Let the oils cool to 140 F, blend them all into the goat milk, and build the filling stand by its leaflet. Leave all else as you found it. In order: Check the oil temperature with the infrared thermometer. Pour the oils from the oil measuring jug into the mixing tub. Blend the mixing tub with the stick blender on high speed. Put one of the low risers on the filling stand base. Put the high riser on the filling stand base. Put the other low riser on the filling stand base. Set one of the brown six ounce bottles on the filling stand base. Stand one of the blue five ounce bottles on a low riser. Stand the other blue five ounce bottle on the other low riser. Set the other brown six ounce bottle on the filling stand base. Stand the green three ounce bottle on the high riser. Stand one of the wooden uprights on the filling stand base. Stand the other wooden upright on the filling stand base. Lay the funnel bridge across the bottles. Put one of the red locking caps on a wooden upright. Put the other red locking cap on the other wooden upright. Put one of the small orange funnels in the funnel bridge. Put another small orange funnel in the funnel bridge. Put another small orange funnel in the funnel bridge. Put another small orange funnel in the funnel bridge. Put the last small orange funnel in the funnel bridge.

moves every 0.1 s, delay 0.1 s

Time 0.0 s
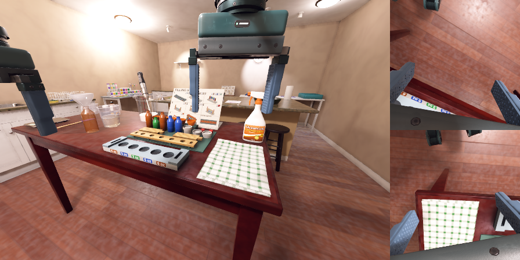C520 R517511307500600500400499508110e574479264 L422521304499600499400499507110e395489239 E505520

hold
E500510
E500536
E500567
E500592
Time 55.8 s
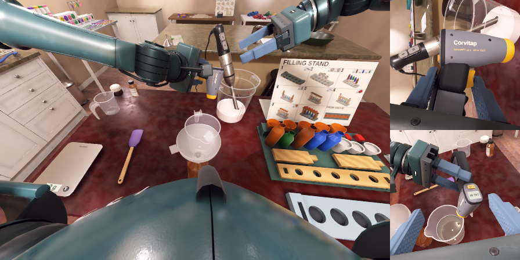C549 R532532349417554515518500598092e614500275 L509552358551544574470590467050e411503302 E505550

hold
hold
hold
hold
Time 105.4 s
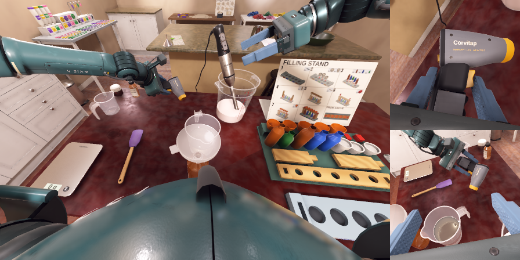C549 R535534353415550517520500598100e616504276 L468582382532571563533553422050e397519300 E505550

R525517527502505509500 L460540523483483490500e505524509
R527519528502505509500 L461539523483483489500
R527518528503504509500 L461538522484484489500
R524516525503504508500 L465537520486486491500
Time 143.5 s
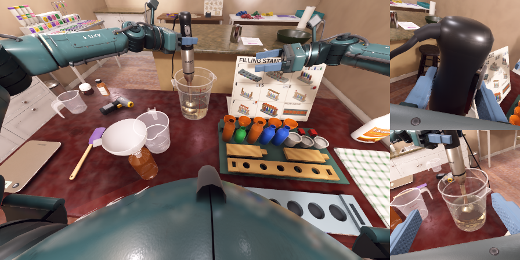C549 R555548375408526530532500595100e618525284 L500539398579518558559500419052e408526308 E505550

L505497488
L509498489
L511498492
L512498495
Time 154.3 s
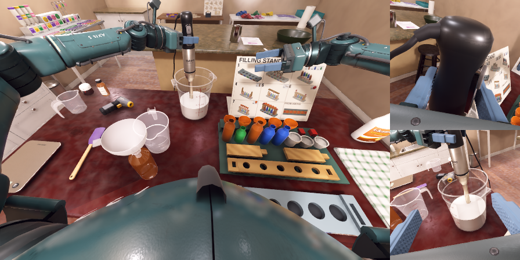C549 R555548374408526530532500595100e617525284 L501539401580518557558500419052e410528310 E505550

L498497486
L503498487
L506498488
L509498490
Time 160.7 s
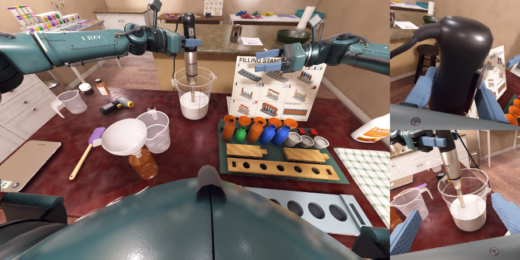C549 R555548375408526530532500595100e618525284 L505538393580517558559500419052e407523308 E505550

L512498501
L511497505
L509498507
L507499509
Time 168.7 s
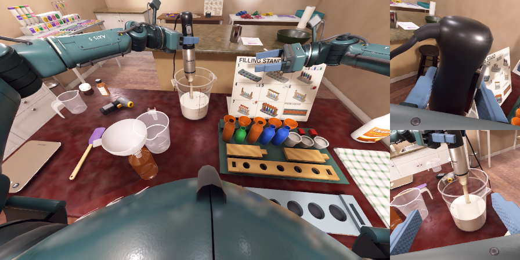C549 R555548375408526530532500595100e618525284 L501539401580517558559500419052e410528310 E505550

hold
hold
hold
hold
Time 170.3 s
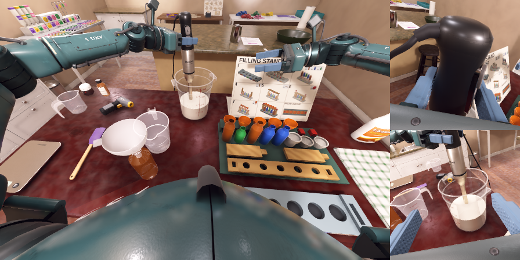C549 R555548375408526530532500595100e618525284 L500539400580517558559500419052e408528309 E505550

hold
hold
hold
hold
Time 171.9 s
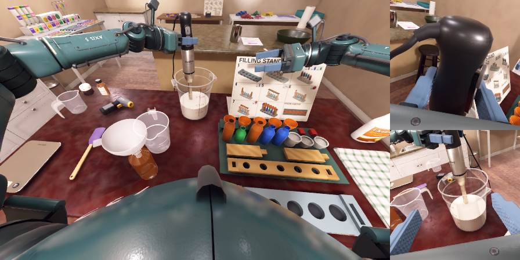C549 R555548375408526530532500595100e618525284 L500539400580517558559500419052e408528309 E505550

hold
hold
hold
hold
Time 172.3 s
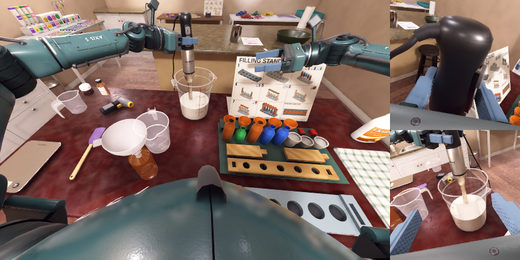C549 R555548375408526530532500595100e618525284 L500539400580517558559500419052e408528309 E505550

hold
hold
hold
hold
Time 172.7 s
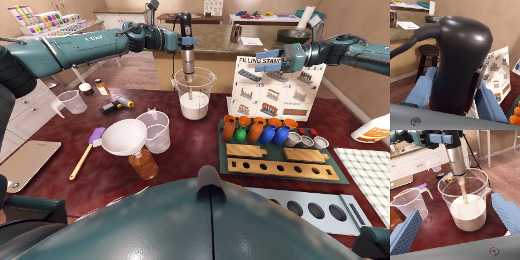C549 R555548375408526530532500595100e618525284 L500539400580517558559500419052e408528309 E505550

hold
hold
hold
hold
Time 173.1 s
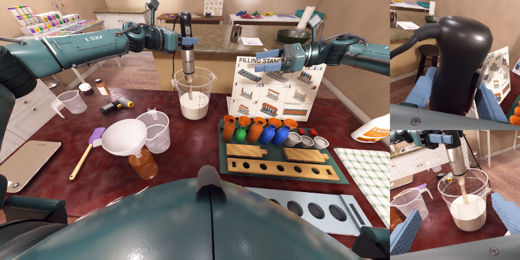C549 R555548375408526530532500595100e618525284 L500539400580517558559500419052e408528309 E505550

hold
hold
hold
hold
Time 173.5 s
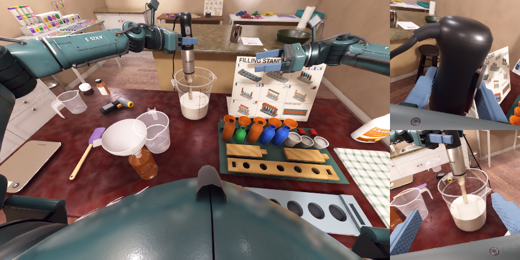C549 R555548375408526530532500595100e618525284 L500539400580517558559500419052e408528309 E505550

hold
hold
hold
hold
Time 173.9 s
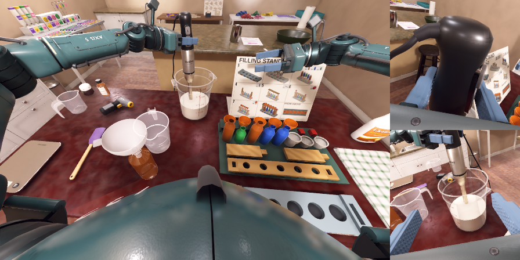C549 R555548375408526530532500595100e618525284 L500539400580517558559500419052e408528309 E505550

hold
L498499502499500499500
L496500504498500497500
L493502508497500494500
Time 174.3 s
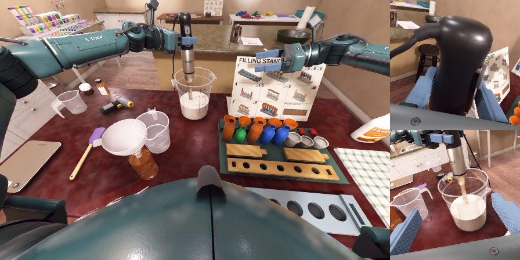C549 R555548375408526530532500595100e618525284 L499539400580517558559498419052e408528309 E505550

L490504511495500492500
L487505514493500490500
L486506516492500489500
L485506517492500488500
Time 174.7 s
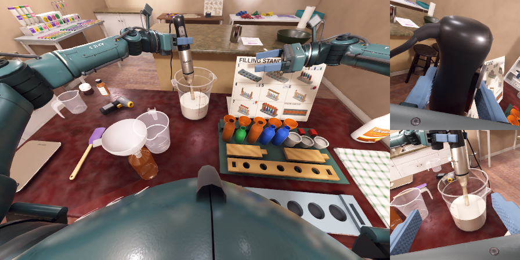C549 R555548375408526530532500595100e618525284 L495541406582512556558483420052e410536310 E505550

L485506517492500488500
L486506515492499489500
L488505513493499490500
L491504509495500492500
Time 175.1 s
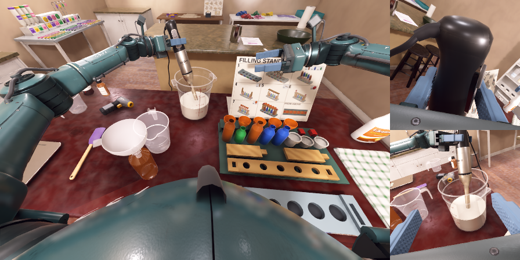C549 R555548375409526531532500595100e618525284 L488545413583505556554464424052e414544312 E505550

L494503506497500494500
L497501502
L500500500
L501499499499500499500
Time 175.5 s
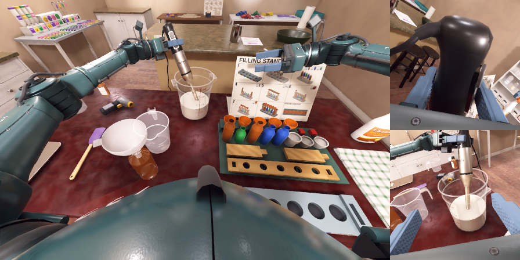C549 R555548375408526530532500595100e618525284 L486547416583502556551458425052e418547313 E505550

hold
hold
hold
hold
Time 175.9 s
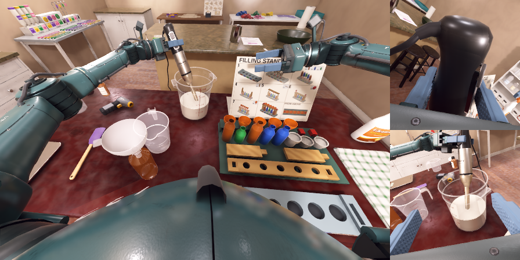C549 R555548375408526530532500595100e618525284 L486547416583502556551458425052e418547313 E505550

hold
hold
L500498499500500499529
hold
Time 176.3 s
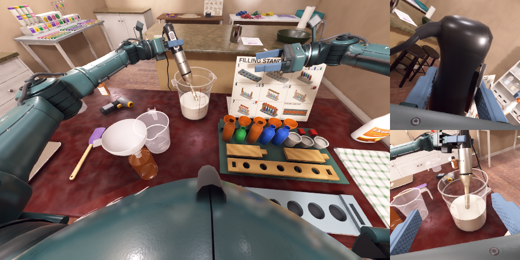C549 R555548375408526530532500595100e618525284 L486547416583502556551458425052e418547313 E505550

hold
hold
hold
hold
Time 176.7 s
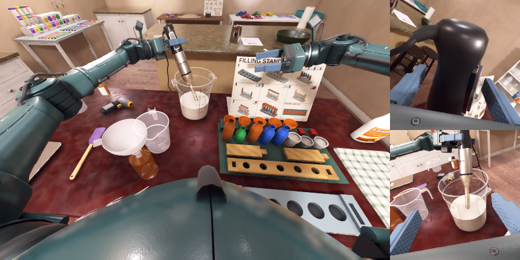C549 R555548375408526531532500595100e618525284 L486546416583501556551457425081e418547313 E505550

L499501499
L495501497
R500500500500500499462 L490501494
R500504499499499496500 L481500488
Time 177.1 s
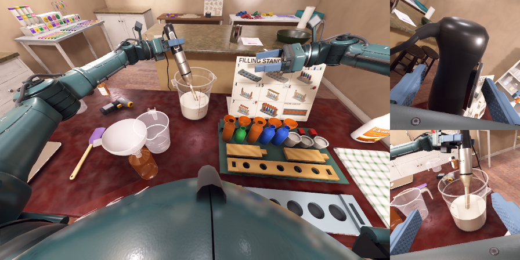C549 R555548375409526530532500595100e617525284 L485547415583501556551457425081e416547313 E505550

R500509498498498492500 L474499482500501502500
R500516496497497485500 L471499478500503505500
R501522494496497478500 L473499476499506509460
R502528492494496472500 L480500476499509516460
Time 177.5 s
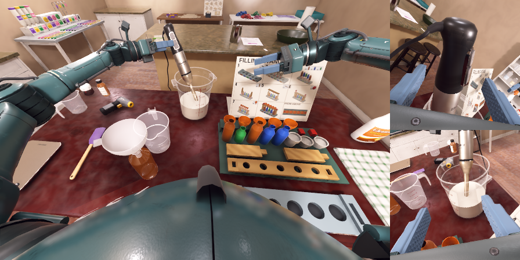C549 R555554373414543526528498596069e616522285 L474547407584506553551460424081e405546307 E505550

R504532491493494468500 L486500476499512522460
R505533491493494466500e480484512 L491503477499515526464e498465499
R507533491493494465500e481493514 L492505479499516529500
R507532491493494465500e478494516 L493506478499516530500
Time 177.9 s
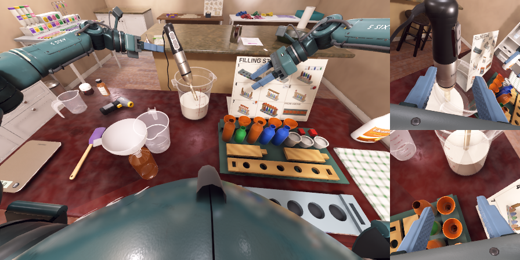C549 R557567369442580515519496598062e609513289 L468548397586536537547476415048e399534304 E505550

R508530492493494467500e474494517 L491508478499516530500
R507526493494495470500e474496516 L490512478499516530500
R507521494495496474500e477499514 L490514479498516530500
R505515495497497481500e484501510 L490516479498516529500
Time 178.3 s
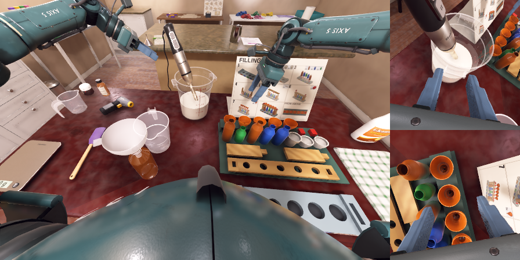C549 R560579366485599503510498600062e599511296 L463552387567572518533493406034e404522305 E505550

R503509497498498488500e490503507 L490518479499516529500
R501504498e495502504 L489521479499516530500
R500501500 L488521480499515530500
R500500500500500500500 L488520483499514526500
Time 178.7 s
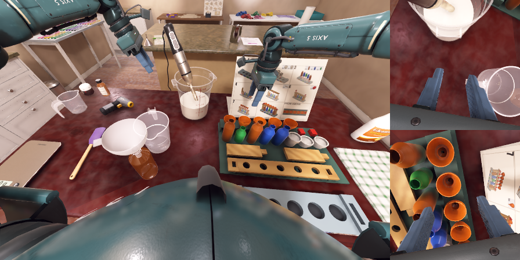C549 R561583365500600500507500600062e594512299 L458560378531595504511501401034e410514307 E505550

L490517486499512522500
L493512490499509516500
L496508493499505510500
L498504497500502505500
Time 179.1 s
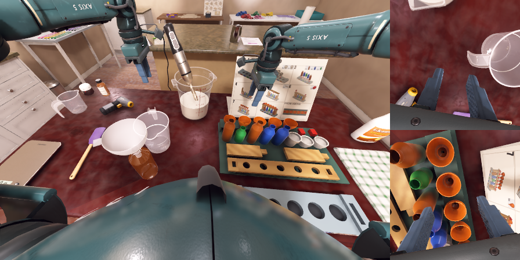C549 R561583365500600500507500600062e593512299 L454567373503600500494500400034e414511308 E505550

L499501499
hold
L500500500
hold
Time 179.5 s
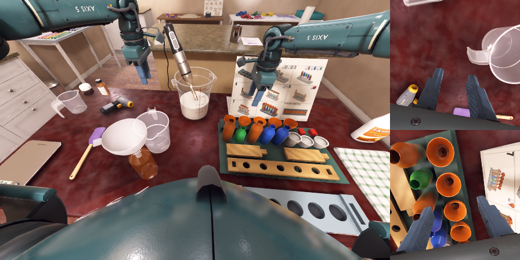C549 R561582365500600500507500600062e593512299 L453567372500600500493500400034e414510308 E505550

hold
hold
L500501501
hold
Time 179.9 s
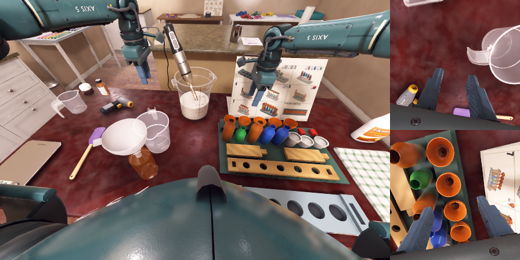C549 R561582365500600500507500600062e593512299 L453567373500600500494500400034e414510308 E505550

hold
hold
hold
B499497500
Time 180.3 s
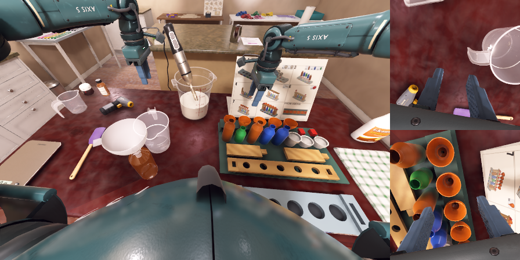C549 R561582365500600500507500600062e593512299 L453568373500600500494500400034e414511308 E505550

B498493500
B497489500
B496485500
B495481500
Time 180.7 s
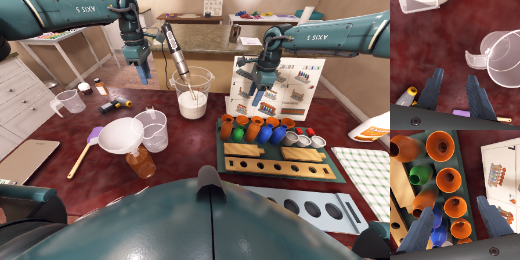C549 R561582365500600500507500600062e593512299 L454568373500600500494500400034e414511308 E505550

B495478500
B494475500
B493473500
B492470500
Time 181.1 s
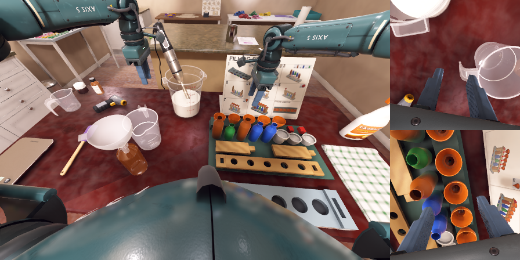C549 R561583365500600500507500600062e592512299 L454568373500600500494500400034e413511308 E505550

B492468500
B492466500
B491464500
B490462500
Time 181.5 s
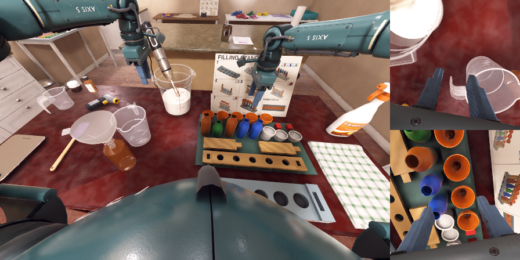C549 R561582365500600500507500600062e592512299 L454568373500600500494500400034e412511308 E505550

B490462500
B491462500
B491462500
B490462500
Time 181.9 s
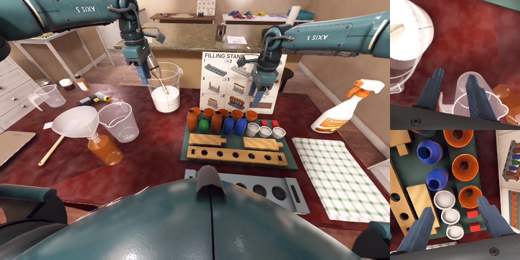C549 R561582365500600500507500600062e594512299 L454568373500600500494500400034e414511308 E505550

B490462500
B491463500
B491465500
B491467500
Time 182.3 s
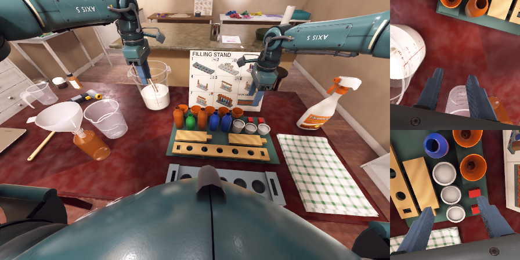C549 R561582365500600500507500600062e591512300 L453567373500600501494501400034e412511309 E505550

B492469500
B493471500
B494474500
B494477500
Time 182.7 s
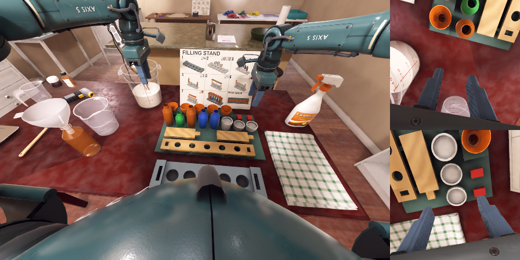C549 R561582365500600500507500600062e592512299 L453567373500600501494501400034e413511308 E505550

B495480500
B496483500
B497487500
B497491500
